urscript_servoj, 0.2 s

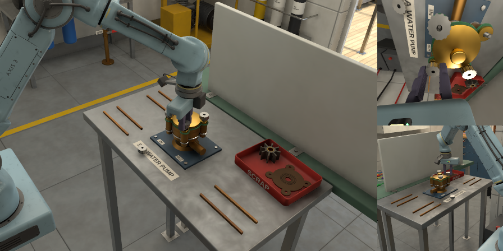R joints 0 33 -32 91 -1 73 11, 560 -189 118, 0 0 -100, 93 38 0, 25. Torso joints 479. Base. Camera 31 -811 717, 52 61 -60, 78 -63 4
servoj([-0.0046, 0.5785, -0.5565, 1.5834, -0.0151, 1.2659, 0.1942])
rq_move(168)
set_torso([0.479])
set_base([0.000, 0.000, 0.0000])

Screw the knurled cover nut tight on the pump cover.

servoj([-0.0820, 0.6205, -0.7068, 1.5749, 0.0712, 1.3058, 0.5965])
rq_move(202)
set_torso([0.478])
